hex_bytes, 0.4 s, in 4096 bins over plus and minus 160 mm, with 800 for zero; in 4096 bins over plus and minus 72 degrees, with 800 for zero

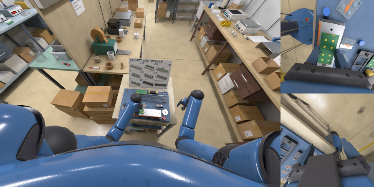R 373 748 319, 0 100 0, 75 0 -66, 94. L -26 777 312, 1 100 0, 10 0 99, 49. Base. Camera 845, 0 84 54, 100 0 0

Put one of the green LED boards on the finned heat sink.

8008008008008008000008008008058008008005E0800800800
